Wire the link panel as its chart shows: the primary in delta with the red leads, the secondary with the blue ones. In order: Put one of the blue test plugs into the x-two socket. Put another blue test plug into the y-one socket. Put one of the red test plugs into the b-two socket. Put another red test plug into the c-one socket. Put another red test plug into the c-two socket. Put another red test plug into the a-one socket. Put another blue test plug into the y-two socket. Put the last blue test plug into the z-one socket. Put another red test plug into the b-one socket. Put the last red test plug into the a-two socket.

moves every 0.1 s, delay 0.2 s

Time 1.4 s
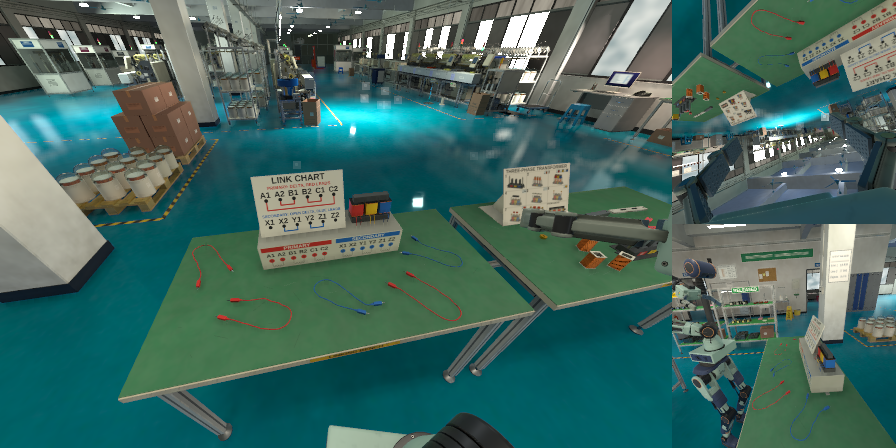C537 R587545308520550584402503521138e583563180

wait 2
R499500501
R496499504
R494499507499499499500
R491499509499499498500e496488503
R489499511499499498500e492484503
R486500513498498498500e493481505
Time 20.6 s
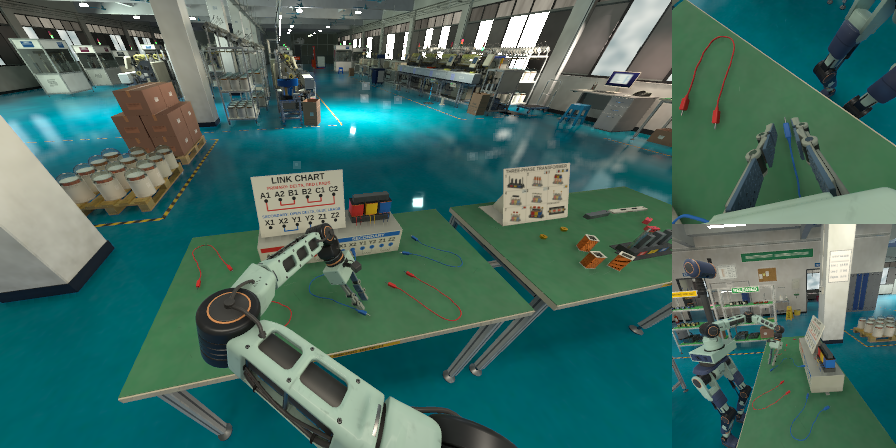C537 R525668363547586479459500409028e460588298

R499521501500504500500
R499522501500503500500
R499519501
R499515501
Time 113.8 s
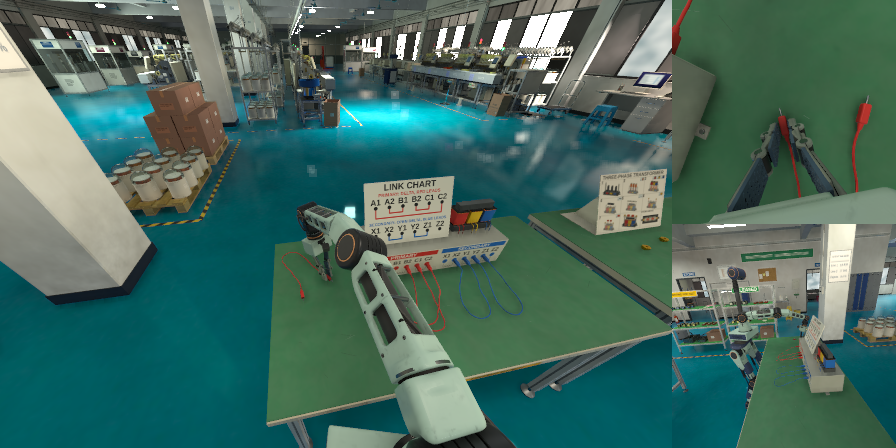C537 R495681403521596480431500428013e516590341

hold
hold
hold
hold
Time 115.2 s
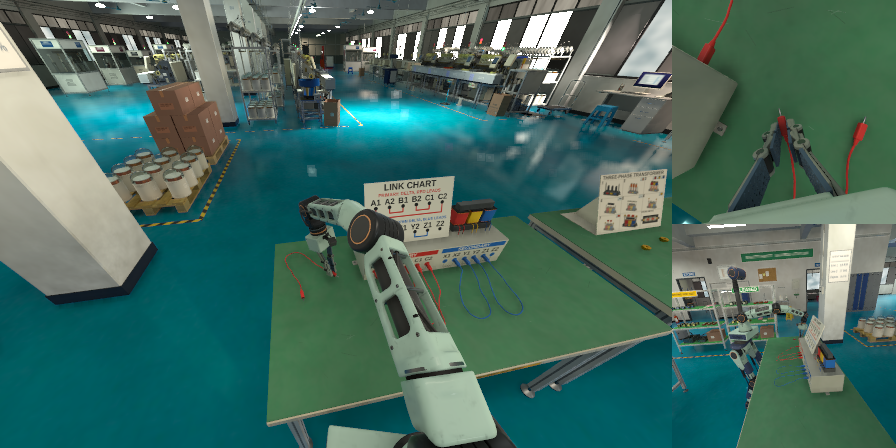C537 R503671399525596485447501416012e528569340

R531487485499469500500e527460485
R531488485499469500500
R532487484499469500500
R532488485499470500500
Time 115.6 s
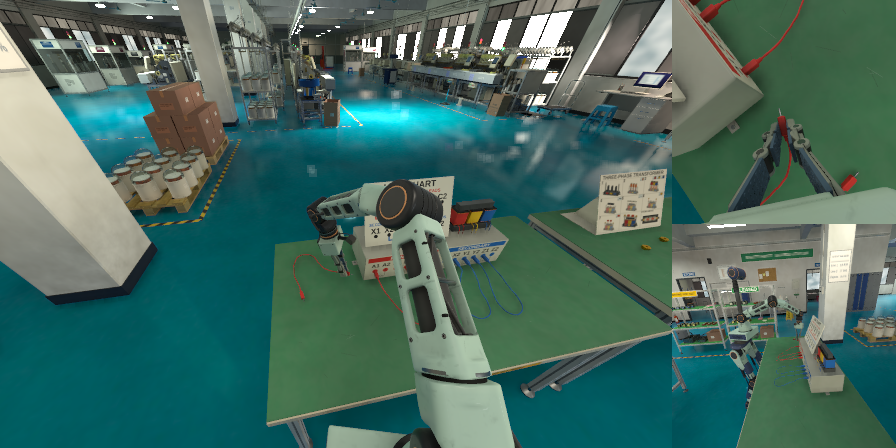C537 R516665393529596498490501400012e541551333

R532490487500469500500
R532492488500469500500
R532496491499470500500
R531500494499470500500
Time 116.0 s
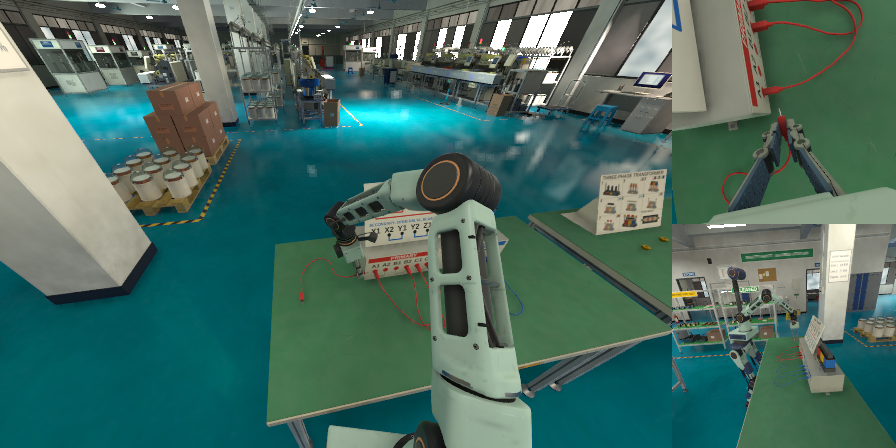C537 R530661387527596511537501407012e555538323

R531505496499470500500
R532506498500469500500
R532507499500469500500
R532508499500469500500
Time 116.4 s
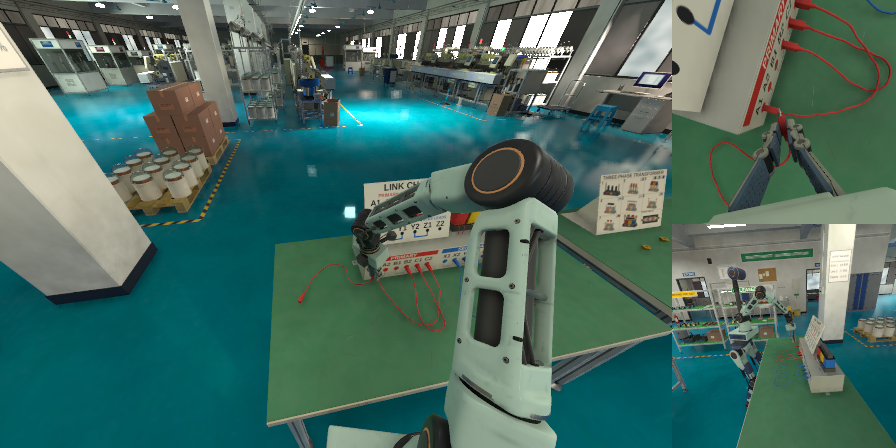C537 R544661384519596521575500434012e568534315

R532508500500469500500
R531508501501469500500
R530508501501470500500
R527508503500473500500
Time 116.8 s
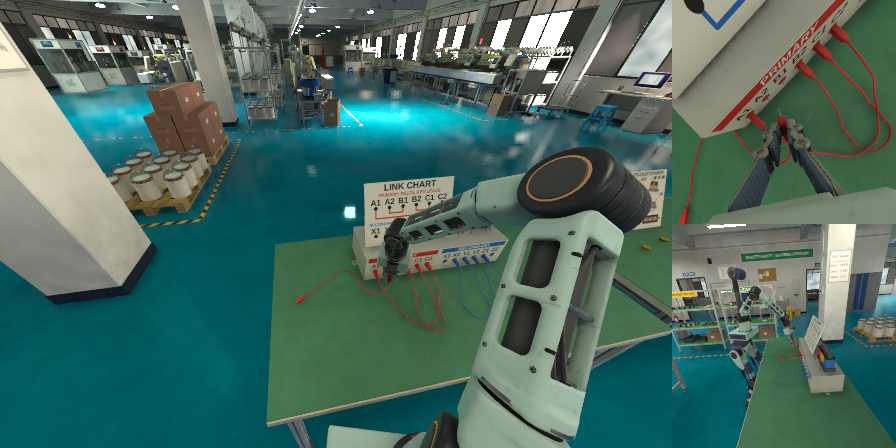C537 R558664384507596528597500475012e584537308

R521508506500479500500
R514509508500485500500
R507508509501491500500
R502506508501496500500
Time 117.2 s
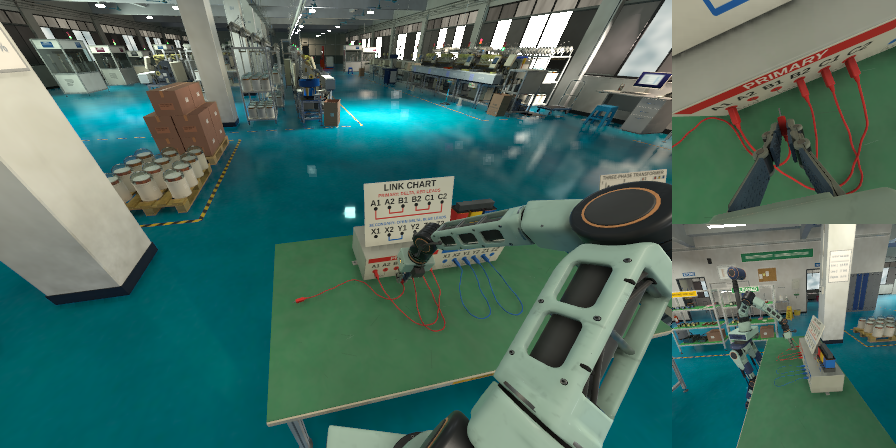C537 R568668385496596529599500511012e598547303

R500504505500499499500
R500502503
hold
hold
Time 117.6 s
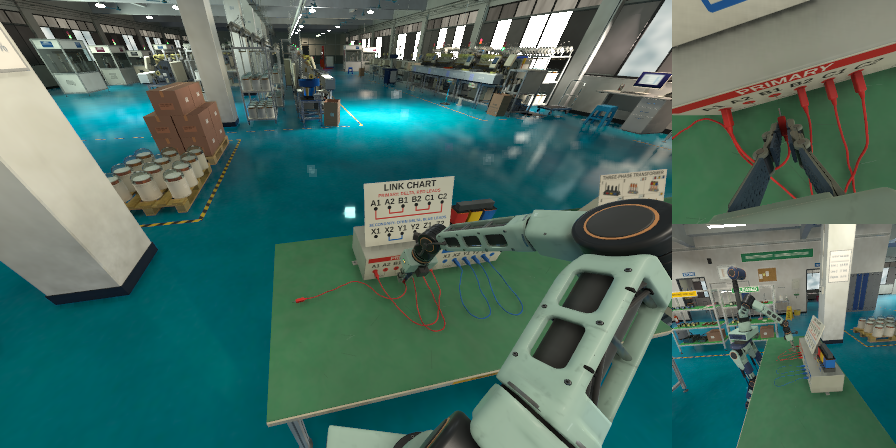C537 R569671388495596529599500517012e599550305

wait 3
R499500502
R498500504
R497500507
R497500510
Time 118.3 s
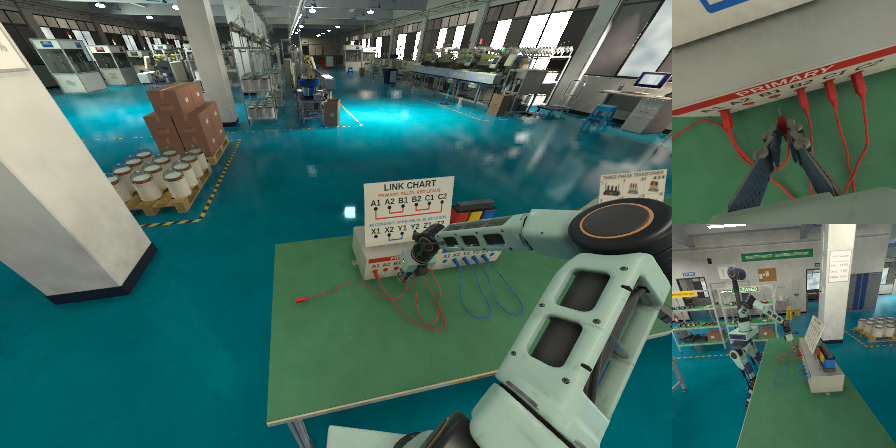C537 R569671389495596529599500517012e599550305

R498500510
R498500509
R498500508
R498500508
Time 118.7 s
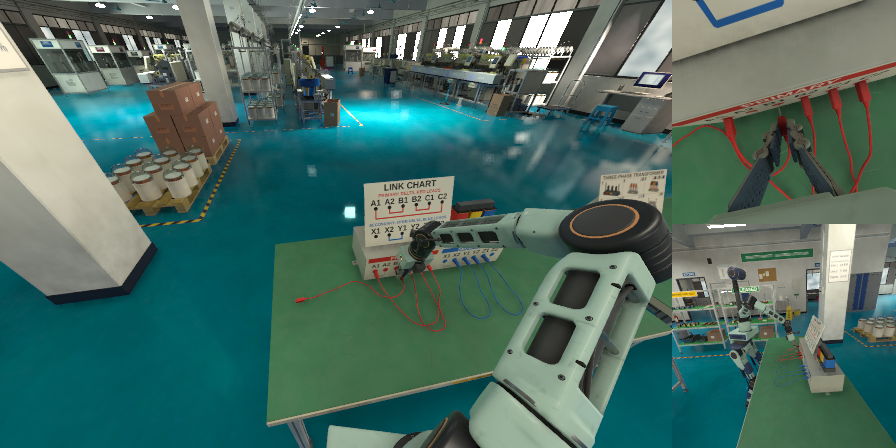C537 R568671393495596529599500517012e598552308

R498500509
R497500511
R497500512501499501500
R497500514
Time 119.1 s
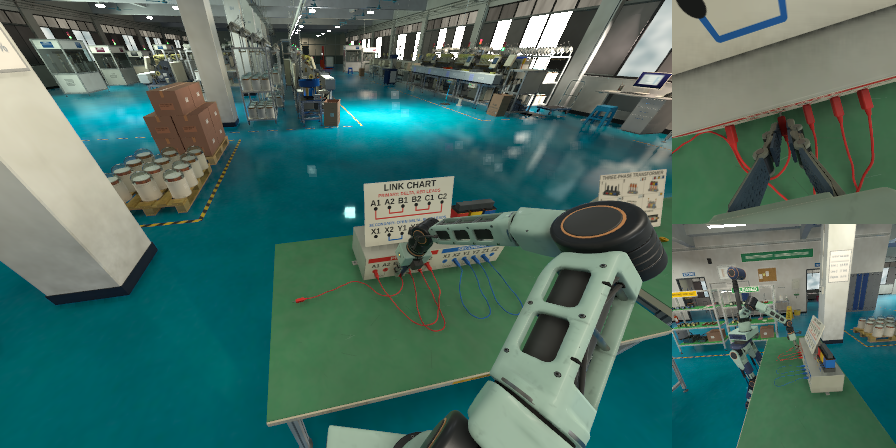C537 R567671396496596528599500517012e597554310

R497500513
R497500513502500500500
hold
hold
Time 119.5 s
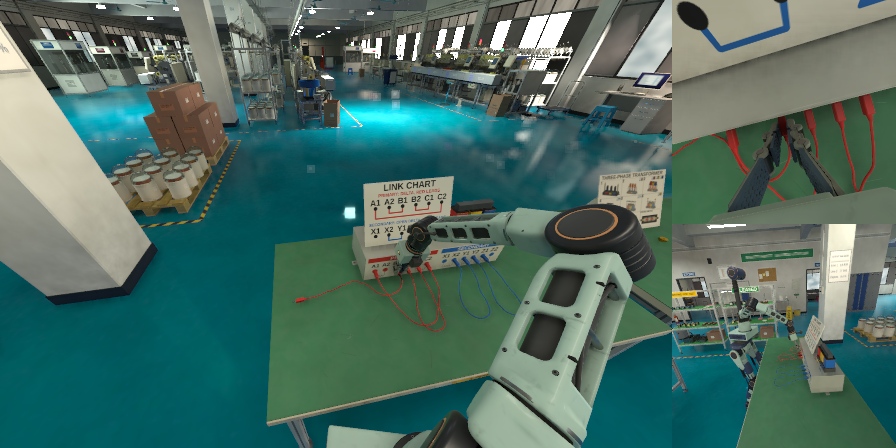C537 R567671398495596527598500518012e598556312

R497500511
R497500509
R498500506
R499500502
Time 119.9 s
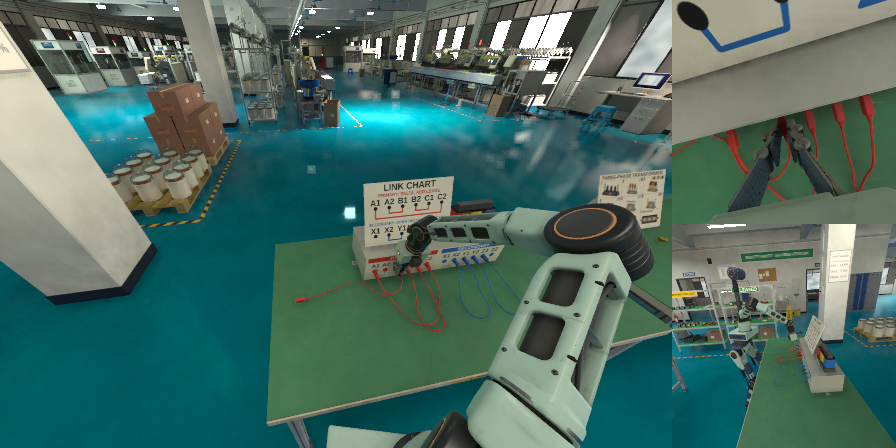C537 R567671397495596527598500517012e598555311

R499500500
R499500499
hold
hold
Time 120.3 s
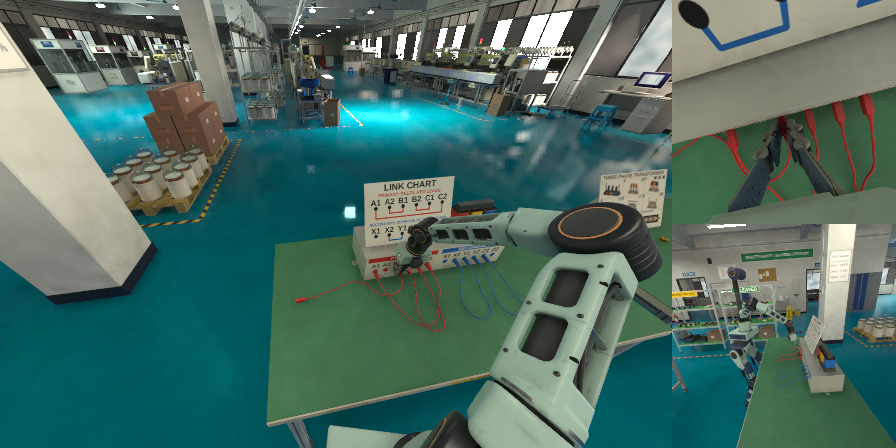C537 R567671397495596529599500517012e598554310

R499500499500500500516
hold
hold
hold
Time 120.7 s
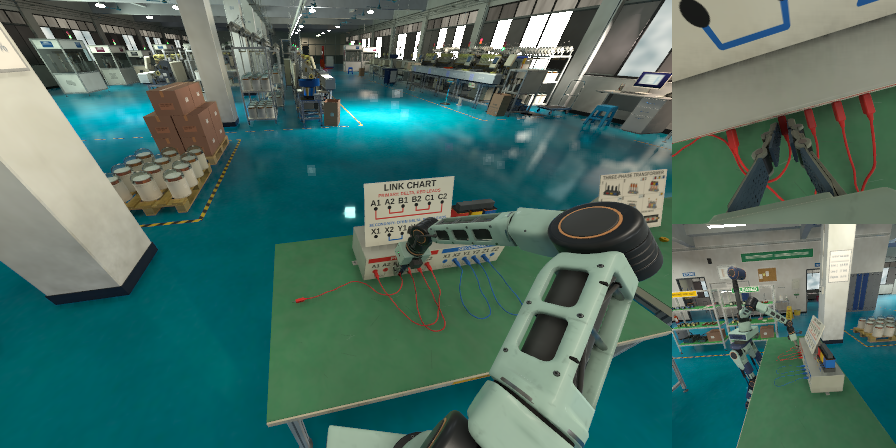C537 R567671396495596529599500517024e598554310

R501499500
R500498499
R500495497
R500490495500499500500
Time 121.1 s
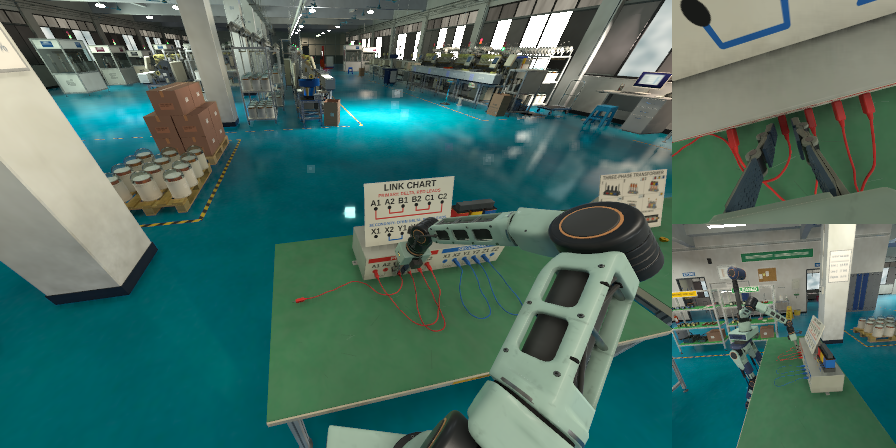C537 R567670396495596529599500517028e598554309

R496486490501498501500
R489485484503497501500
R479485479507496502500
R468488473510493503500
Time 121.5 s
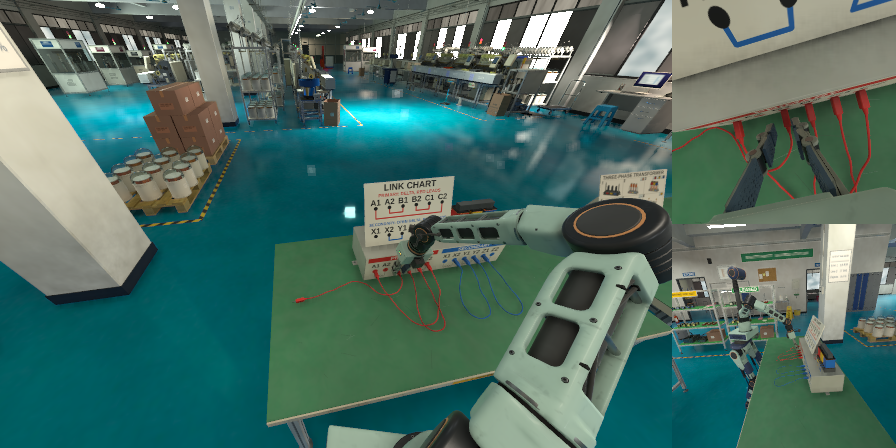C537 R565665392493595531598500520028e598548305

R465492472510492503500e479466487
R470496477508493503500e472469495
R474499481506494503500e489486495
R475500481505495503500e520510490
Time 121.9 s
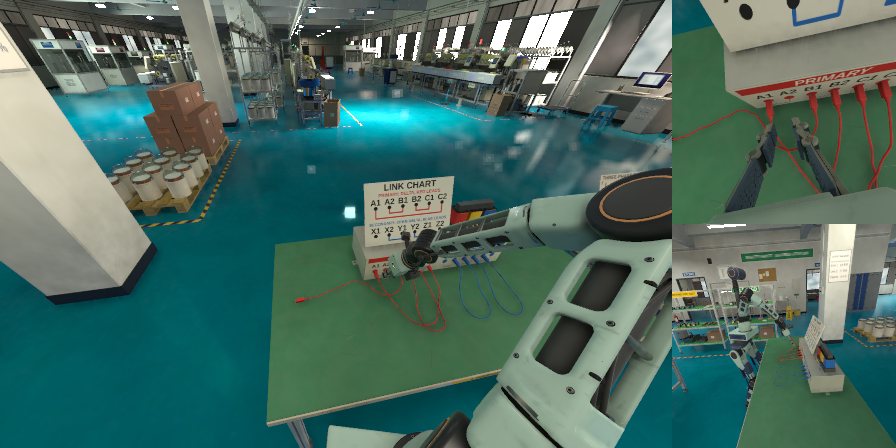C537 R551661381486589544595500530028e589534299

R473500481506493503500
R463498480509488504500
R454499481509482504500
R452501488506477503500
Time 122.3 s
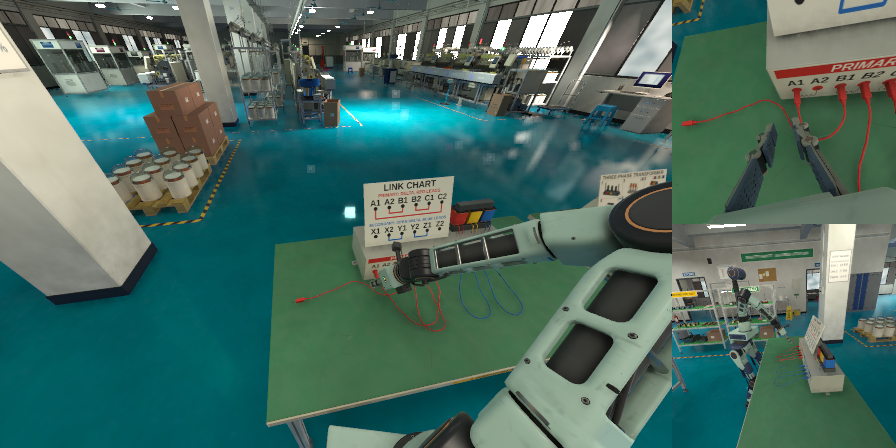C537 R538661372476583550591501542028e601542295

R452504495502473501500
R453506500500470500500
R454506503499469499500
R454506505499469499500
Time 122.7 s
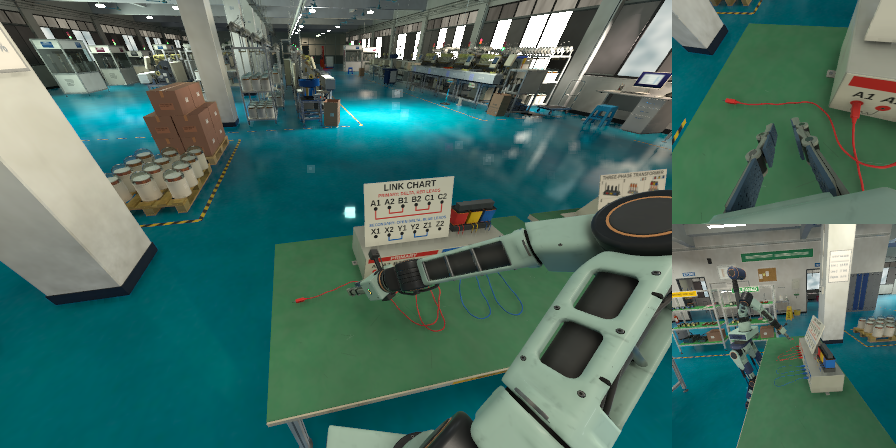C537 R517662369456580541568500574028e593542304

R452505506500469499500e426488534
R452505505500468499500e433499530
R451505504500468498500
R454507502499470498500
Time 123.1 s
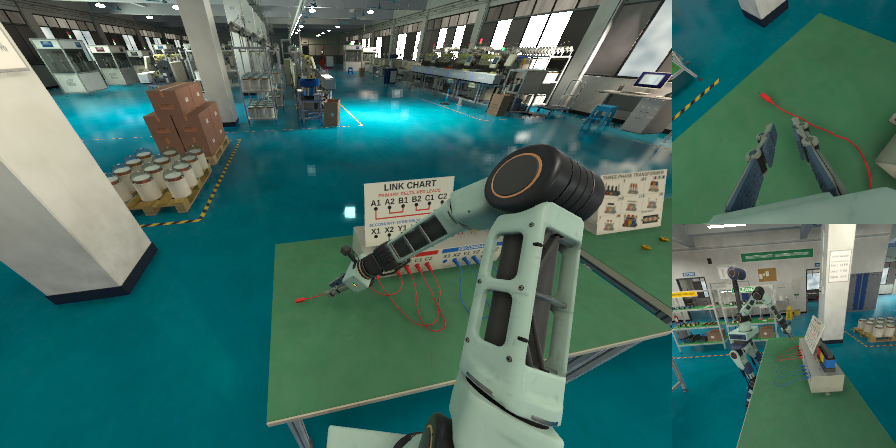C537 R496664372443581515526499597028e563536319

R458506503500474498500
R466505503500479499500
R475503501500485499500
R487502501500492500500
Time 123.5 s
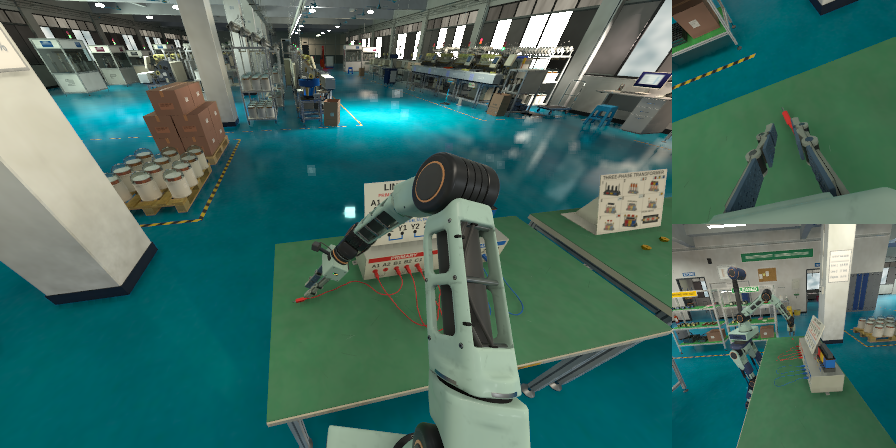C537 R478667374444583492485500599028e545543329

R494500501501496500500
R498500500
hold
hold
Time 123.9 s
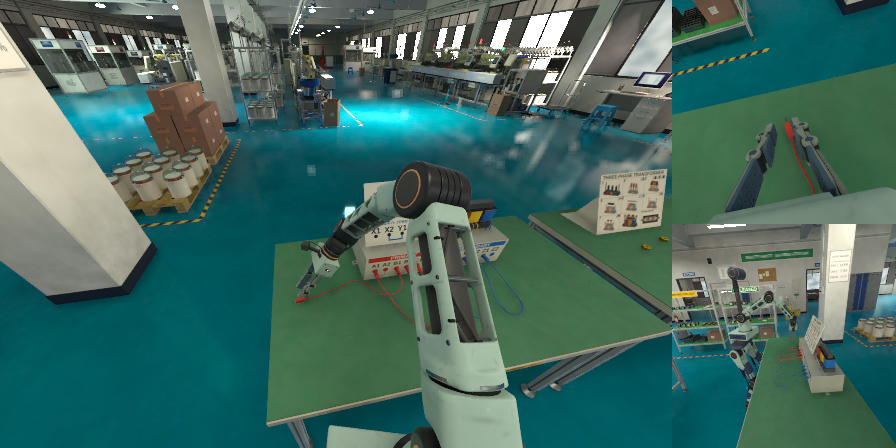C537 R475667374446583487477500597028e541546330

hold
R500503500
R499507501500499500500
R499514502500498500500
R498521502500498500500
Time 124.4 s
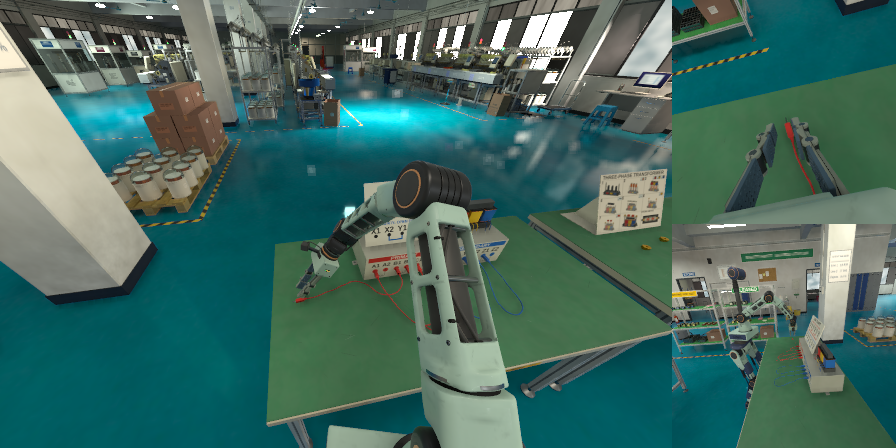C537 R475668374446583487477500597028e541547331

R499522502500498501500
R499520501
R500516501
R500513500
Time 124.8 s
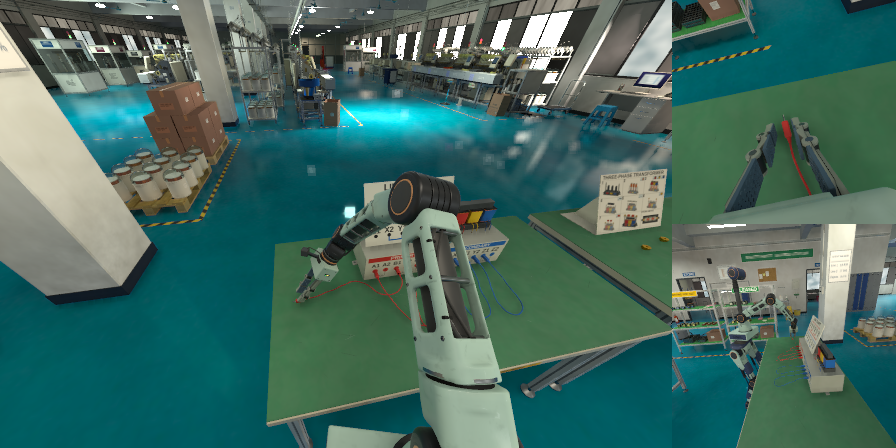C537 R474677375446583485474500597028e541554335

R500508500
R500504500
R500503500500500499500
hold
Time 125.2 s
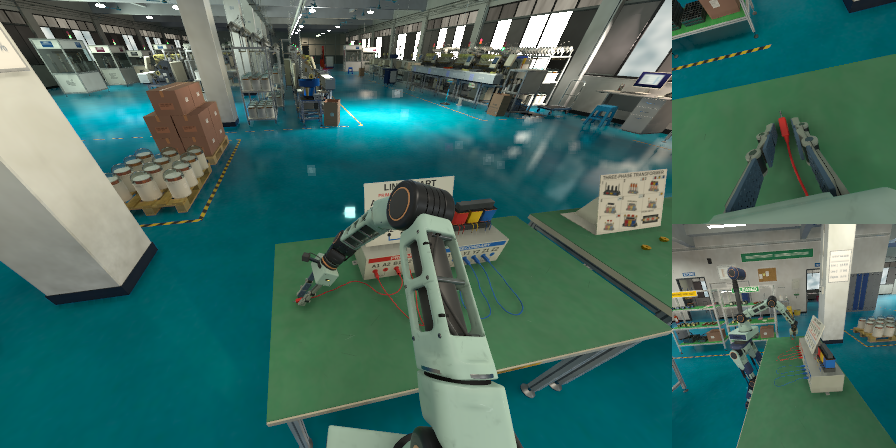C537 R474681375445583485474500597028e541557336

R500503500500500499490
R500503500500500500490
R500503500500500500490
R501503499499500500491
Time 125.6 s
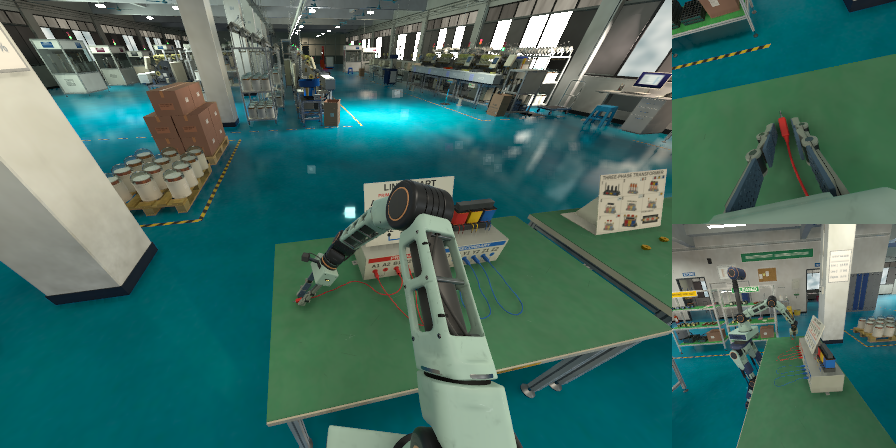C537 R474681375446583486474500596023e541557336

R501502499500500499491
R500502499500500499487
hold
hold
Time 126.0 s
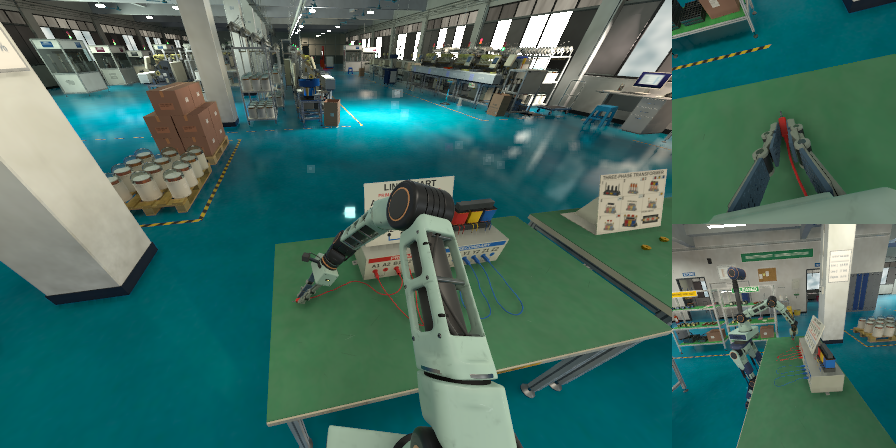C537 R474681375446583486474499597012e541557336

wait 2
R501501499
R501499499
R503494500
R505487501500501500500
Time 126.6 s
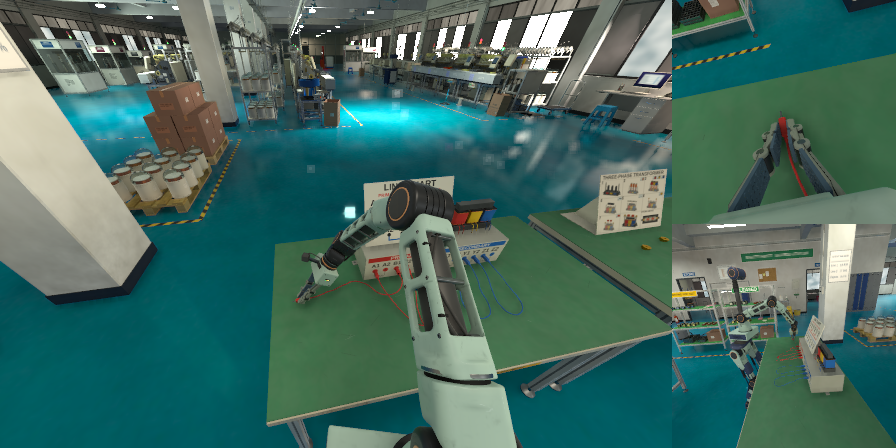C537 R474681375446583486474500597012e541557336

R512481501500505500500
R519478501499509500500e512477488
R530477502499515500500e520473484
R540478503500520500500e528471479
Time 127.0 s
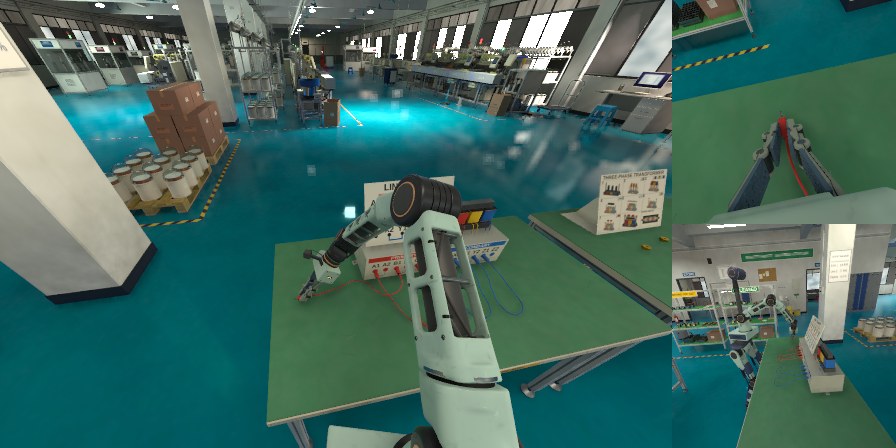C537 R478675375446583489479500598012e544549332

R547479503500525501500e533470474
R551481503499528501500
R552483503499529500500
R551484503500529499500
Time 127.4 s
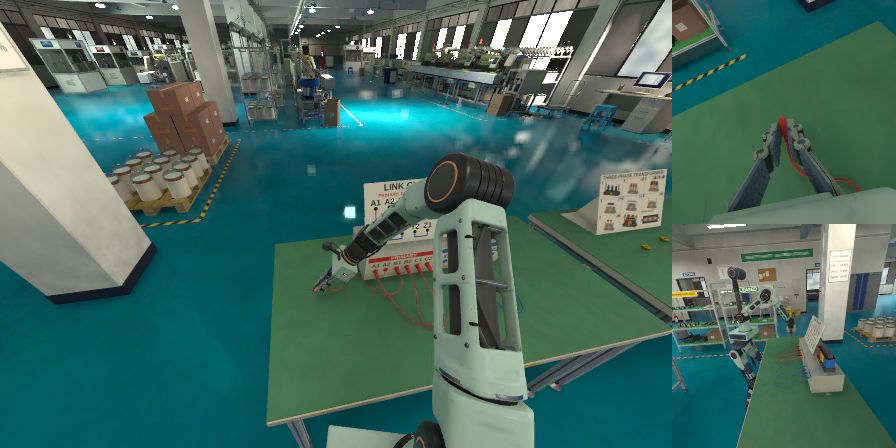C537 R496666376444583507513500599012e558537321

R552488503500529499500
R552495504500529500500
R551502505500529501500
R550508504500529500500
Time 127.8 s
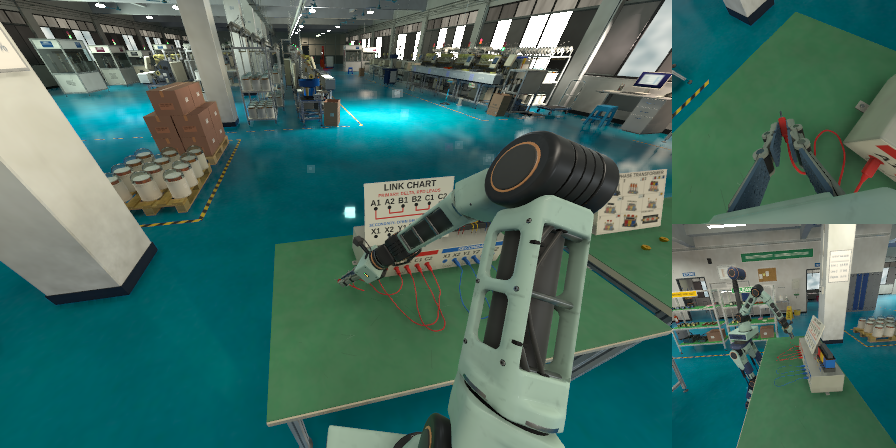C537 R519660378453583531554500584012e572529309

R550511504499529500500
R550512505499529500500e566541475
R546512506500528500500e558544477
R541511508501525500500
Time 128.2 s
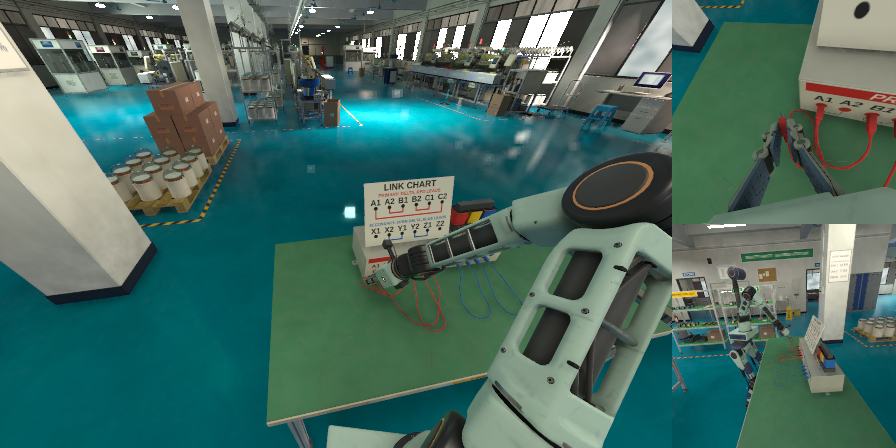C537 R541663379470583547585501553012e597540299

R530511510501519499500
R519510511500512499500
R509508510500507499500
R503506509
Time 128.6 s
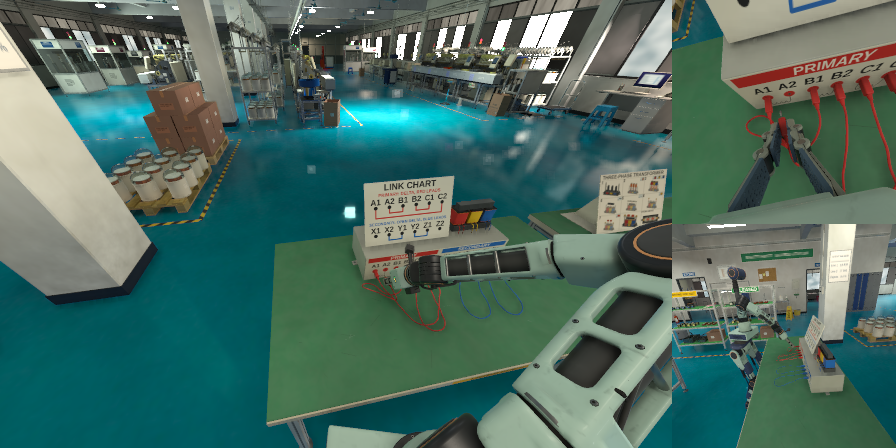C537 R556668382487583554598500522012e608552295

R500504506
R500502503500500500500
R500500501
hold
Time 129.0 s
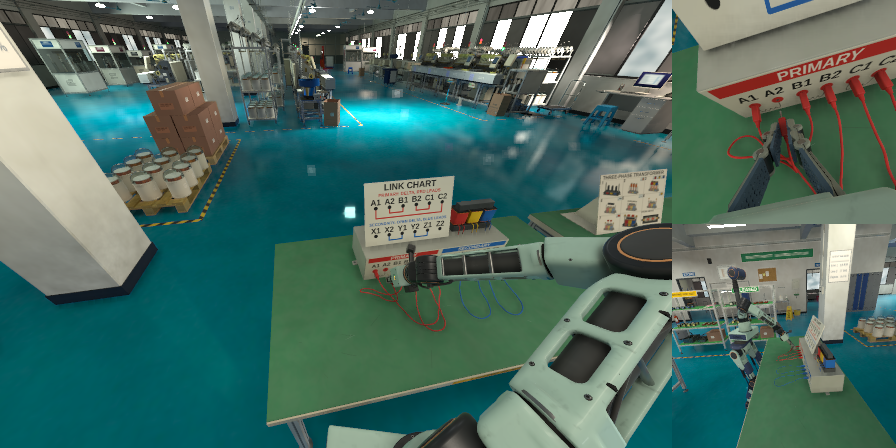C537 R558670385490583555598500518012e607554298

hold
hold
hold
R499500502e503504500
R499500504e501504502
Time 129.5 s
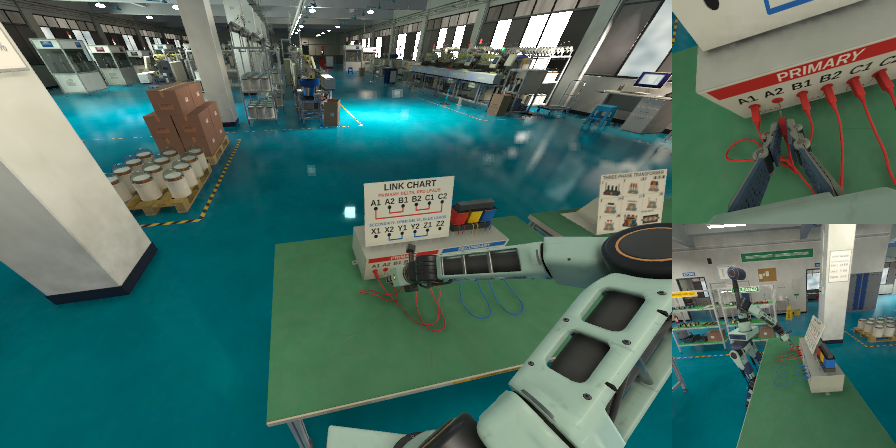C537 R558670386490583555598500518012e607554298

R498500507
R497500510
R497500510
R498500509
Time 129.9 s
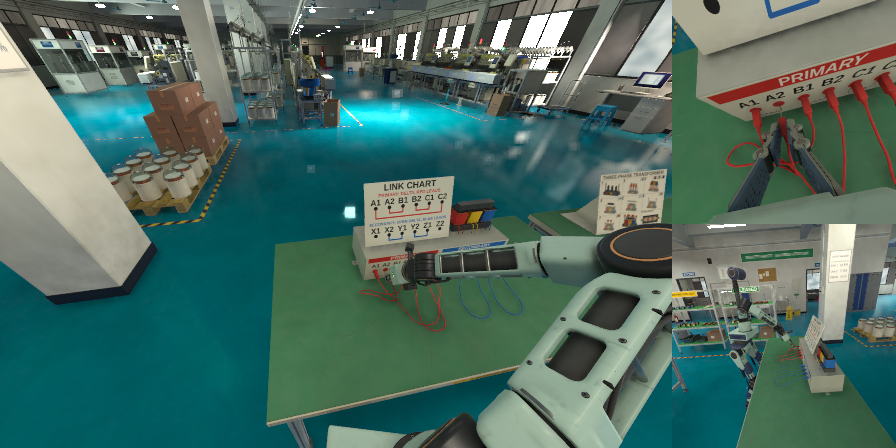C537 R557670389490583555598500518012e606555300

R498500507
R499500508
R497500510
R497500510
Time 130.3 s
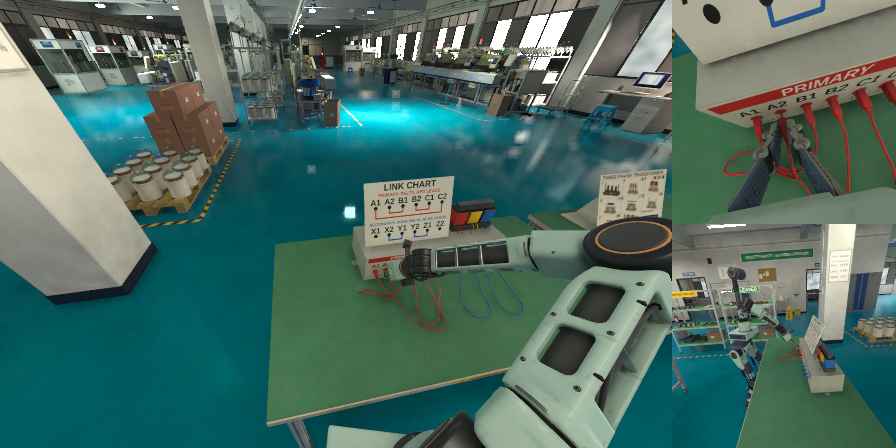C537 R556670392490583555598500518012e604555303

R497500511
R496500513
R497500512
R497500513e502508503
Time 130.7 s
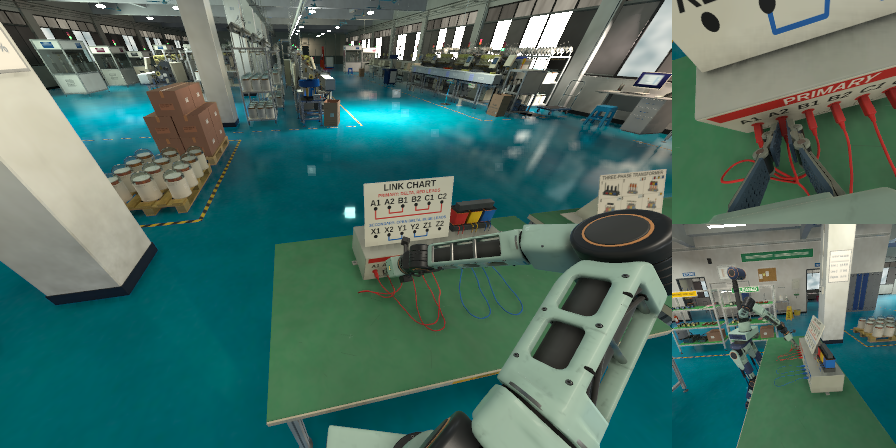C537 R556670395491584554598500517012e601554306

Re503509503
hold
hold
hold
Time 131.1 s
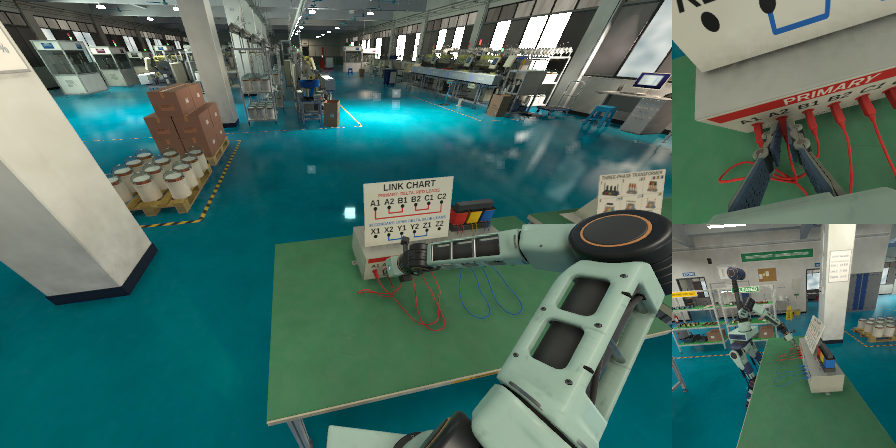C537 R556671395491584553598500517012e602555306

R497501512
R497501510
R498501506
R498500503
R499500501
R499500499
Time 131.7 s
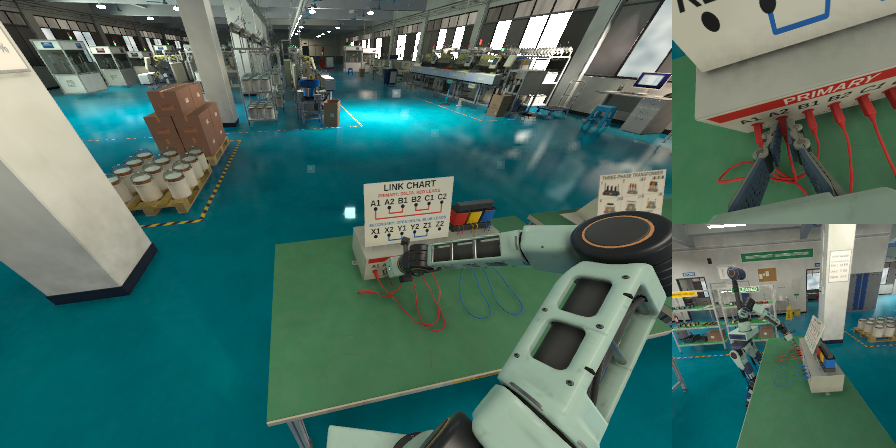C537 R556671394491584554598500517012e603555304

hold
hold
R499500499500500501516
hold
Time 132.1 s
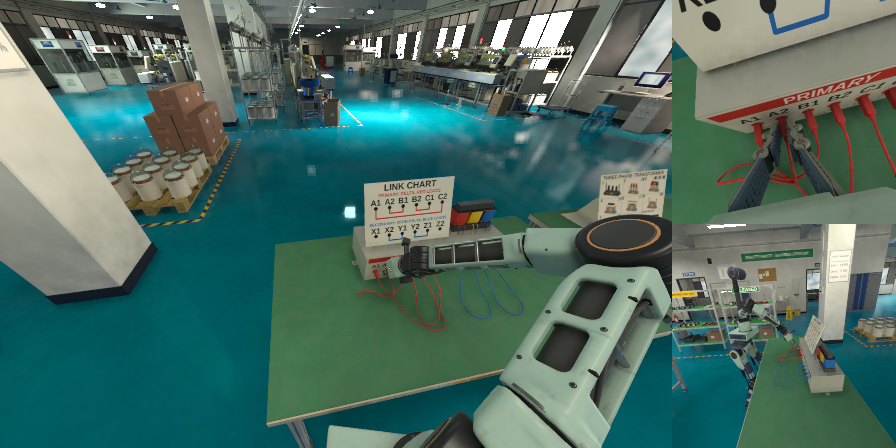C537 R556671394491583555598500517012e604555304

hold
hold
hold
R501499499
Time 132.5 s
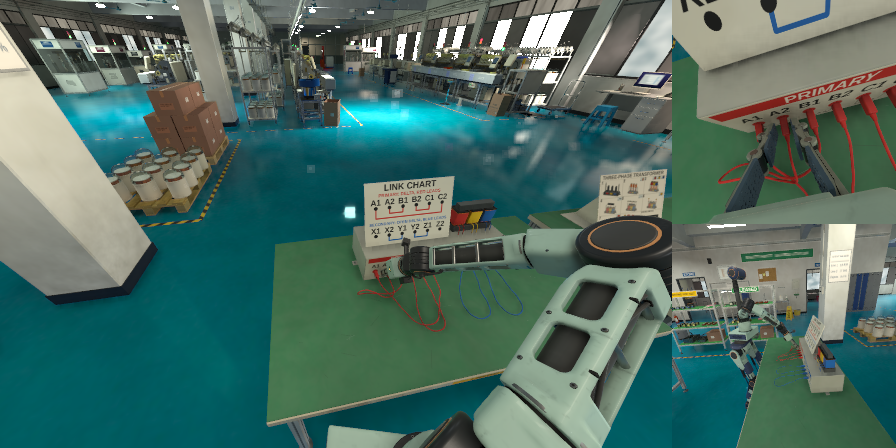C537 R556671394490583555598501517028e604556303

R501497498
R501493494
R502488491500500499540
R506482488500501499540
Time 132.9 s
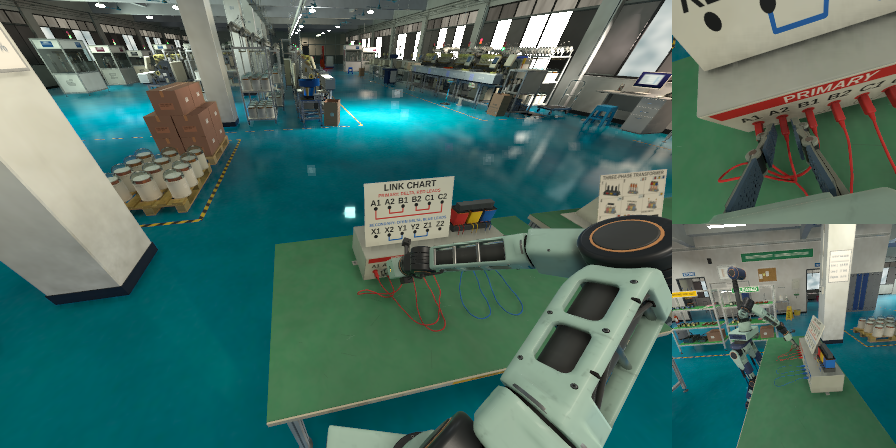C537 R556670393490583555598501517028e604554302

R509477486500502500540e497475480
R514472486500504501540e494471476
R517469487499506500540e487465476
R520468488499507500540e480462476
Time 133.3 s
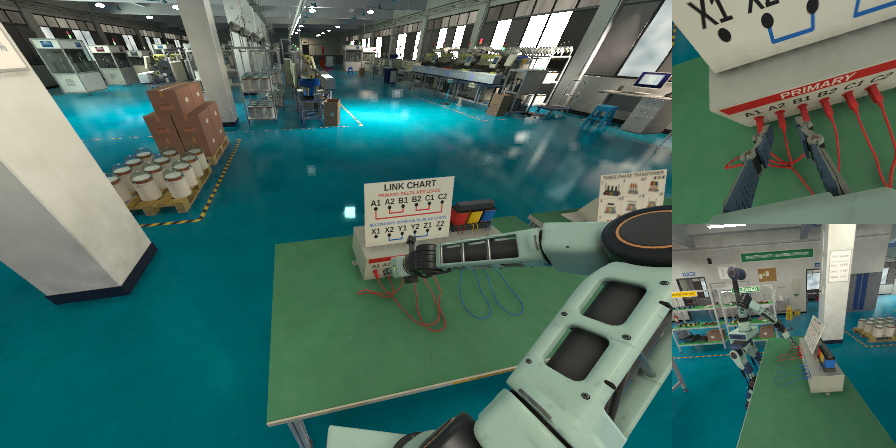C537 R559661387492583555599500515052e602543294

R519468490499507500540e477463476
R518471491499506500540e478469479
R514478493499505500537
R510487496
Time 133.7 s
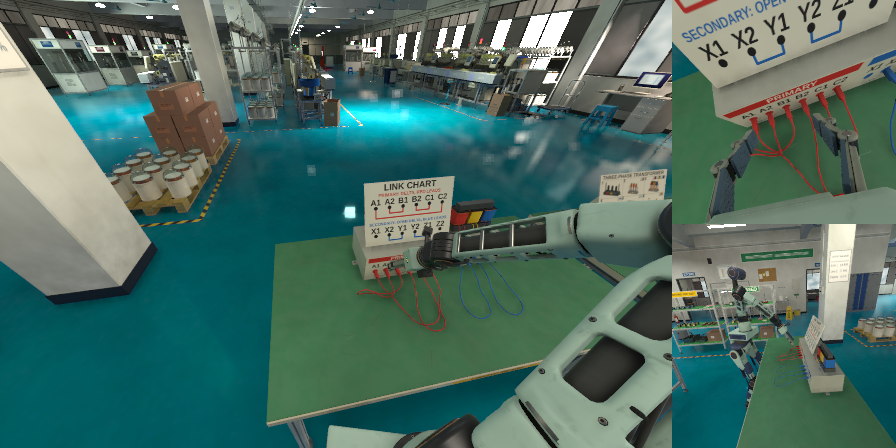C537 R568646382497583555600500505108e593527283

R505494498500502500500
R502498499
R500499500
hold
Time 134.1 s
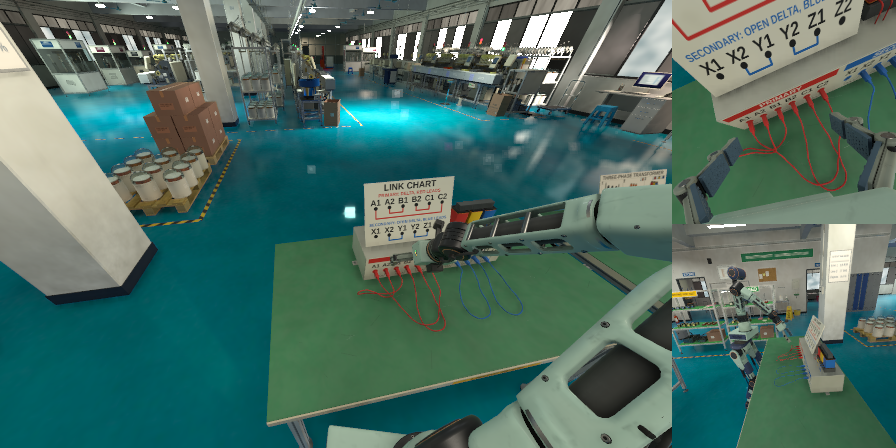C537 R571641380500584555600500500138e590524280

hold
hold
hold
hold
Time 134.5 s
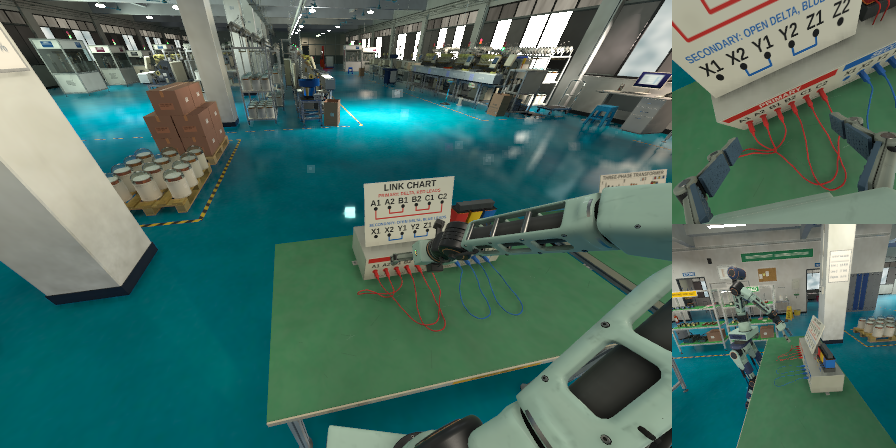C537 R571641380500584555600500500138e590524280

hold
hold
hold
hold
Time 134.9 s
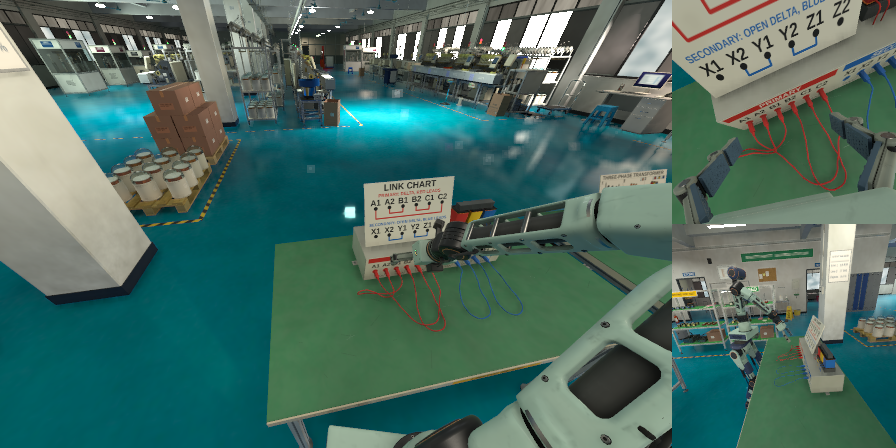C537 R571641380500584555600500500138e590524280

done
